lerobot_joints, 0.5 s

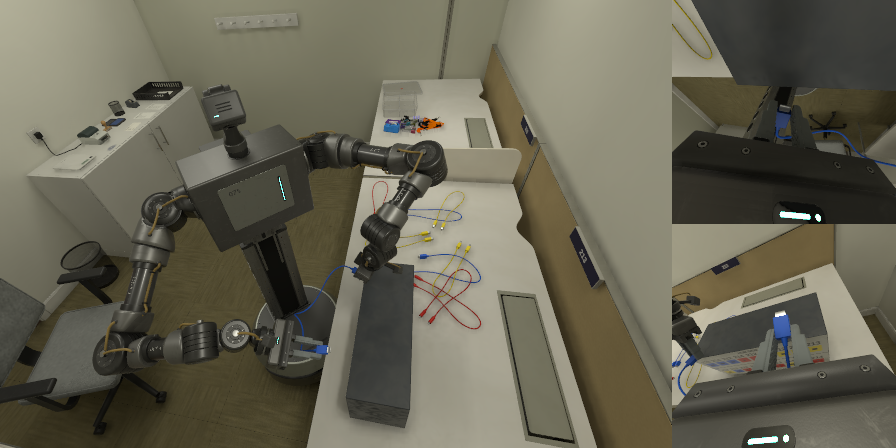R joints 54 40 -58 115 -35 -21 -97, 572 -64 329, 51 77 -39, 79 -60 -14, 20. L joints 102 29 -118 114 -65 26 22, 385 200 242, -41 -6 -91, 45 -88 -15, 20. Torso joints 810. Base. Camera 924 -139 1127, -63 31 -71, 52 85 -9
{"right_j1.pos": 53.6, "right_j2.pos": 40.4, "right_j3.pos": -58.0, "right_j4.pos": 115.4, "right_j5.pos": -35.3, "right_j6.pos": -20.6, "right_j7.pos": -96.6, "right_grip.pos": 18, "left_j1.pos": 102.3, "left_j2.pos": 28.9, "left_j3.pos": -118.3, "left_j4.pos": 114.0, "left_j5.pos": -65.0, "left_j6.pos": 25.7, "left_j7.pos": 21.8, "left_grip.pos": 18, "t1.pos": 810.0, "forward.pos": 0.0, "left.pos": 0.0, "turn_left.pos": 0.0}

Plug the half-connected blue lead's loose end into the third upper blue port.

{"right_j1.pos": 50.0, "right_j2.pos": 36.1, "right_j3.pos": -67.1, "right_j4.pos": 113.8, "right_j5.pos": -42.0, "right_j6.pos": -36.7, "right_j7.pos": -98.4, "right_grip.pos": 0, "left_j1.pos": 97.3, "left_j2.pos": 28.0, "left_j3.pos": -119.6, "left_j4.pos": 117.2, "left_j5.pos": -66.0, "left_j6.pos": 33.6, "left_j7.pos": 32.2, "left_grip.pos": 0, "t1.pos": 809.9, "forward.pos": 0.0, "left.pos": 0.0, "turn_left.pos": 0.0}
